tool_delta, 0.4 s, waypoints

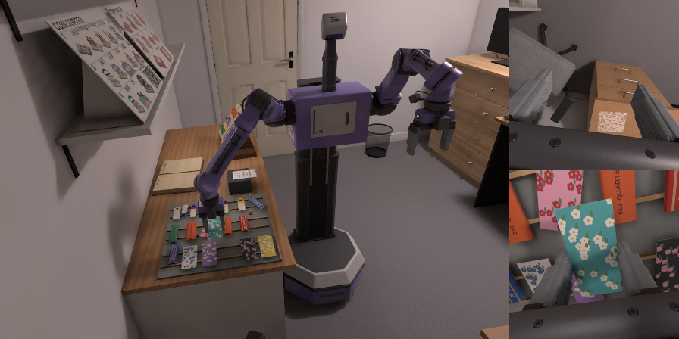R -217 806 949, 0 100 0, 99 0 12, 54. L 489 473 865, 0 100 0, 99 0 11, 94. Base. Camera 884, -4 51 86, 100 8 0

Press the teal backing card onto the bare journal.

R653416500499501502497 L500500500 B500500500
